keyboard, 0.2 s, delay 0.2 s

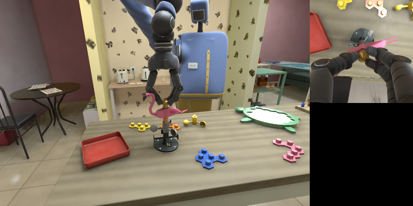R 29 200 584, 0 100 0, 99 0 14, 14, tips 0 -18 175, 15 18 177, -15 20 177. Camera 403, -1 34 94, 100 4 0

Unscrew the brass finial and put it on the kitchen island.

> d1 s2 q21 x14
